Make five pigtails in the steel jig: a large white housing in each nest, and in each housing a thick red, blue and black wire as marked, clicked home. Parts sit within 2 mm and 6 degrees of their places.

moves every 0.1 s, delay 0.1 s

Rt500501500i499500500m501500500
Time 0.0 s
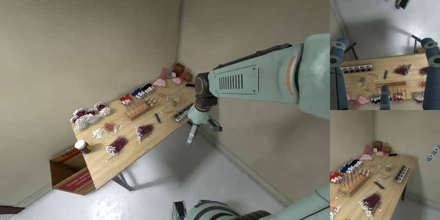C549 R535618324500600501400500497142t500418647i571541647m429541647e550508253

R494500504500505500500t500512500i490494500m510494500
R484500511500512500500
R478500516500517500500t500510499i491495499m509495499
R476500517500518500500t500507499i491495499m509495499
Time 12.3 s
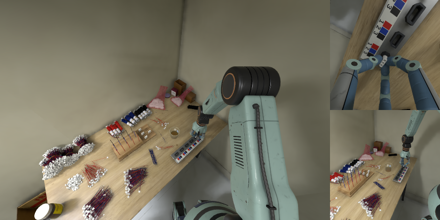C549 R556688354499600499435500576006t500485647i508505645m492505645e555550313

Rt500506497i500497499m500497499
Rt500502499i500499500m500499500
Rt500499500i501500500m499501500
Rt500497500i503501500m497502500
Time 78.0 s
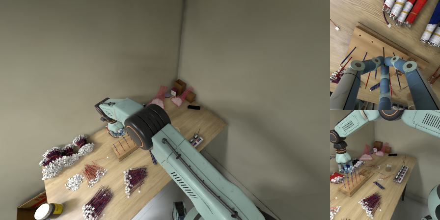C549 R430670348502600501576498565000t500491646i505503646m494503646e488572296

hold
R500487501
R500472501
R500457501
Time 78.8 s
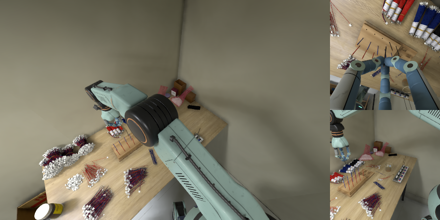C549 R430642349501600501576498564000t500491646i505504645m495504645e492560293

R512440502499499500500
R529454499499494500500
R545471497499488499500
R556486495499482499500
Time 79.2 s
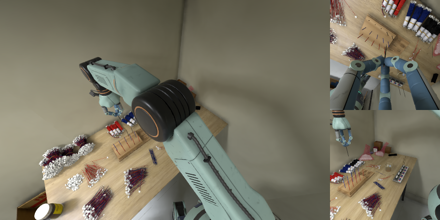C549 R440619349501600501572498569000t500491646i505504645m495504645e500547290

R562496494499478499500
R564500494498475499500
R564500494498472499500
R564500494498470500500
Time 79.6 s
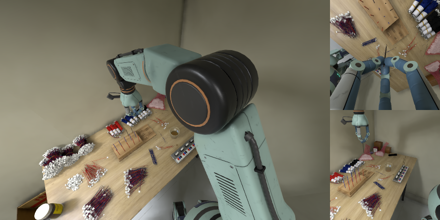C549 R467617346502600500544499590000t500491646i505504645m495504645e517530284

R563500493498470500500
R564500493498470499500
R564500494498469499500
R563500495498468499500
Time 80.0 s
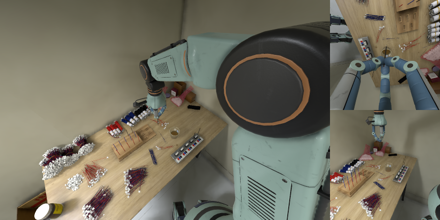C549 R495617343502600499500501600000t500491646i505503645m495504645e532520277

R563500495498468500500
R563501494498469500500
R562503494498469499500
R553516495498469499500
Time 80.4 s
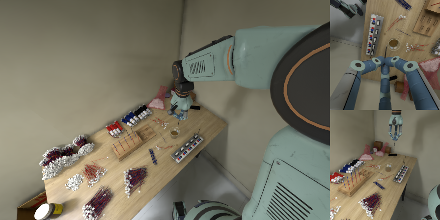C549 R523618340502600498453503588000t500491646i505503645m495504645e543514270

R542533497498470500500
R527550499498472500500
R513559500499473500500
R505560500499476500500
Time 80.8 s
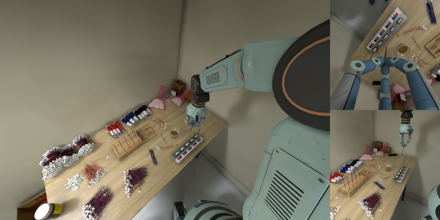C549 R538634339502600496420504560000t500491646i505503645m495504645e547516274

R502557500499479500500
R501546500500486500500
R500534500500492500500
R500518500
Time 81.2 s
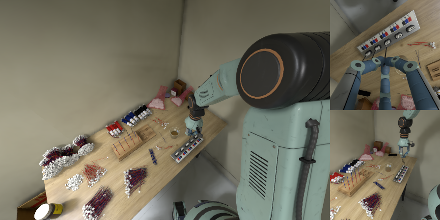C549 R539657339503600495407505536000t500491646i505503645m495504645e546525288

hold
R500500500501500500500
hold
hold
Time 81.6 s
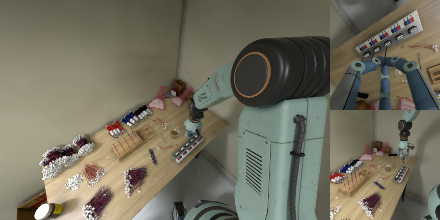C549 R539659339504600496406505534000t500491646i505503645m495504645e545527291

R499501499503500498500
R498503498506500496500
R498504498505500497500
R499506500
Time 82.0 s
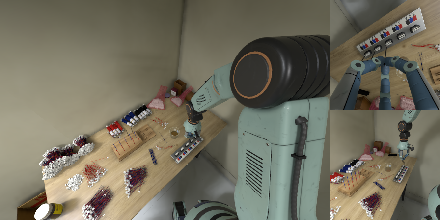C549 R539660339507600501406506535000t500491646i505503645m495504645e544526290

R500507500
R500507500
hold
R500502500
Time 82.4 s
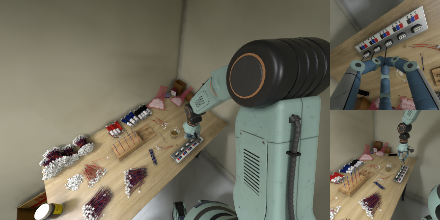C549 R539663338507600502406506535000t500491646i505503645m495504645e543527292

hold
hold
R500502500
R500505500
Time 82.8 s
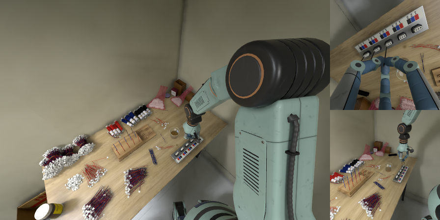C549 R539663339507600502406506535000t500491646i505503645m495504645e543528292

R500507500
R500507500
Rt500501500i500500501m500499500
Rt500502500i501499501m499499500
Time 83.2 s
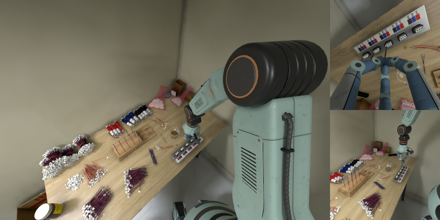C549 R539666339507600502406506535000t500491646i505503645m495504645e543529294

Rt500503500i501499502
Rt500504500i500498501m501498500
Rt500503499i499498500
Rt500500499i499499499m501499500
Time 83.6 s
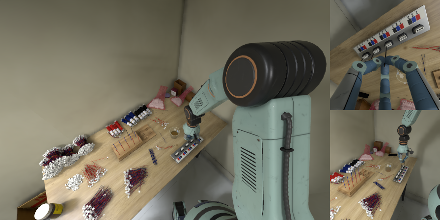C549 R539666339507600502406506535000t500492648i507504647m493504646e543529294

Rt500498499i500501498m499500499
Rt500496500i502502499m497502499
Rt500494500i504503500m495503500
R500498500i505503501m495503501
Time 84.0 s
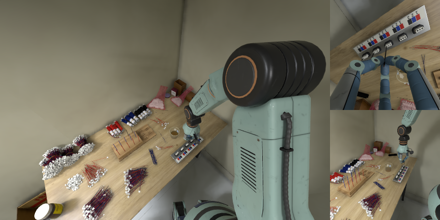C549 R539666339507600502406506535004t500489647i508505646m492505646e543529294

R500494500
R498482500500503500500i502501500
R492471501500506500500t500500499
R475471503501514501500
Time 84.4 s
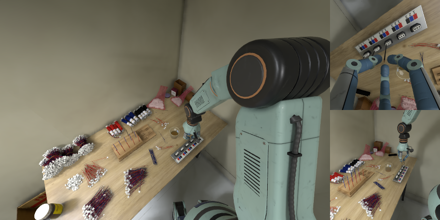C549 R538660338507600502408506538013t500485647i512507647m488507647e543527291

R457477506502523501500
R447484509501528501500
R443490509501531502500
R443495508502533502500
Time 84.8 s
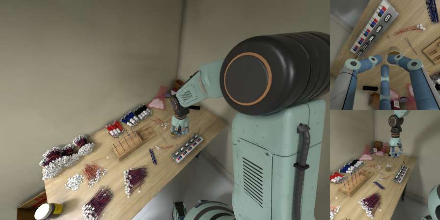C549 R519651341506600501427504568013t500485646i512507647m488507647e538524286

R444497507502534502500
R444498508501535502500
R445499508501535502500
R445500508502536502500
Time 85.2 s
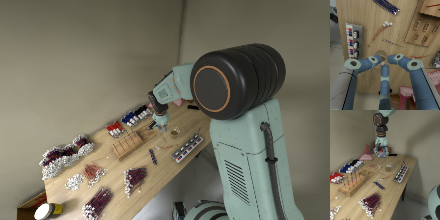C549 R494650345505600501470501595013t500485646i512507647m488507647e527529289

R445501507502536502500
R444502507501535502500
R444503508501534503500
R443505508501534502500
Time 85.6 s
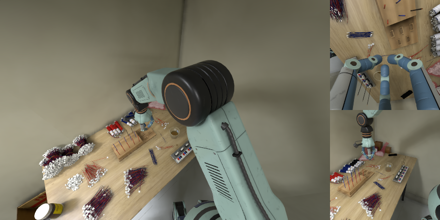C549 R469650348503600500524499597013t500485646i512507647m488507647e515538292

R443506508501533502500
R447509508501529502500
R453512507501525502500
R466516505500519501500
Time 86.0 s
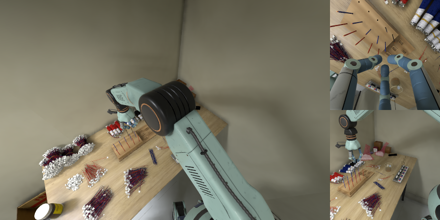C549 R445653352501600500565499576013t500485646i512507647m488507647e501552296

R479517503500513501500
R490511502501506501500
R497503501501502501500
hold
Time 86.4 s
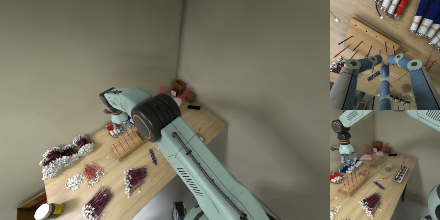C549 R437658353500600500577500564013t500485646i512507647m488507647e495563297

hold
R499507503500499499500
R497514505501499498500
R498521503501500498500
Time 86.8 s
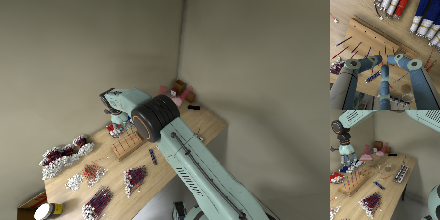C549 R436660354501600500576499565013t500485646i512507647m488507647e494564298

R500524501
R501519500
R500512500
R500506500
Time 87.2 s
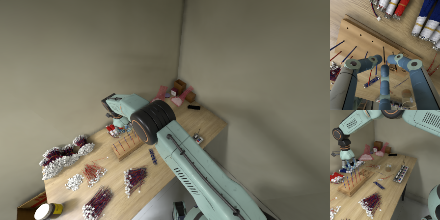C549 R436669354502600501577498564013t500485646i512507647m488507647e492570299

hold
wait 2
Rt500507500i493496499m507496499
hold
hold
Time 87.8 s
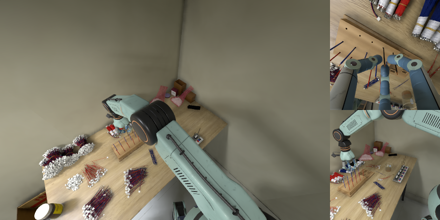C549 R436670354502600501576498564010t500486646i511506646m489506647e492571299

Rt500502500
Rt500502500i497498498m503498498
Rt500503500i495498498m505498497
Rt500504499i494497497m506497496
Rt500505498i493497496m507497496
Ri493496496m508496496
Rt500505497i492495496m508495496
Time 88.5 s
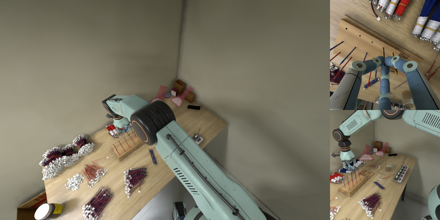C549 R436670354502600501576498564000t500492647i506504646m494504646e492571299

hold
hold
R500487501
R500472501
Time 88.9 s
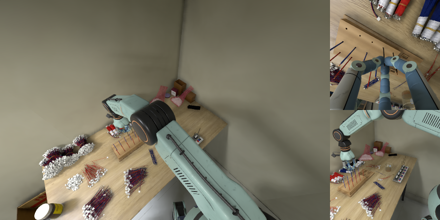C549 R436670354502600501576498564000t500491647i505503646m494503646e492571299

R501456501
R501445502
R502439502
R503437502
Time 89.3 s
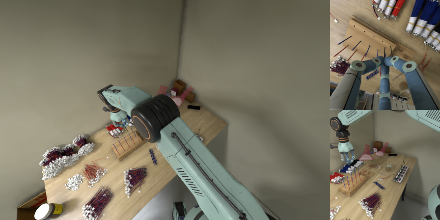C549 R437652355502600501576498564000t500491647i505503646m494503646e495562297

R507437501
R513440500499498500500
R528455495499489499500
R543474490499478499500
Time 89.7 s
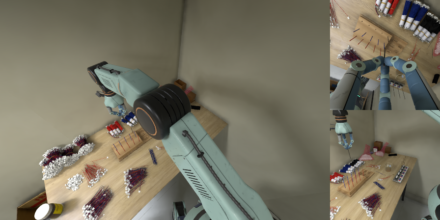C549 R440624355502600501576498565000t500491647i505503646m494503646e500551293

R551487487498469500500
R552496487497464500500
R550500488497462499500
R547501488498462499500
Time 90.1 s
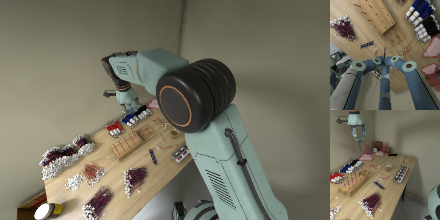C549 R461617350502600500541499591000t500491647i505503646m495503646e514533287

R545500488498461500500
R544500488497461500500
R544500489497462500500
R543500490497462500500
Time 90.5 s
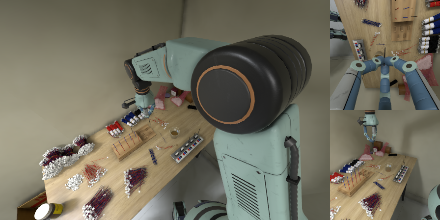C549 R481617344502600499483501599000t500491647i505503646m495503646e527523280

R545500489497461500500
R547500488498461500500
R550500487498461501500
R552504487497463501500
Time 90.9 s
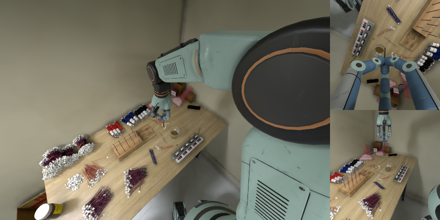C549 R501617339503600497432504573000t500491647i505503646m495503646e537517273

R551518487498471500500
R546533488499481500500
R534547491499491499500
R523557494
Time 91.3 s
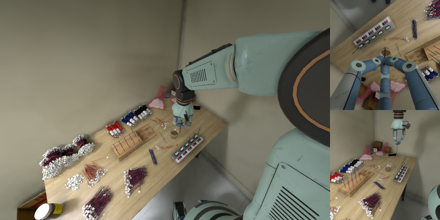C549 R523625334502600496407504537000t500491647i505503646m495503646e544514269

R512558497
R507555499
R503545499
R501533499
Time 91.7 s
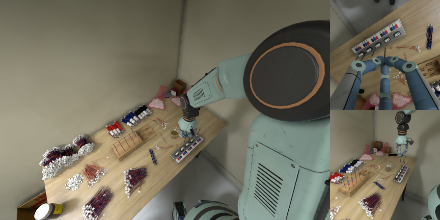C549 R530650332504600495406505535000t500491647i505503646m495503646e543521282

R500518500
hold
hold
hold
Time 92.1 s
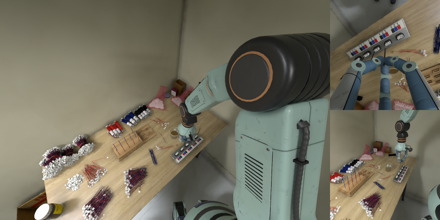C549 R530659332504600495406505535000t500491647i505503646m495503646e541525288

R499501499
R498502497
R498504498
R499506499
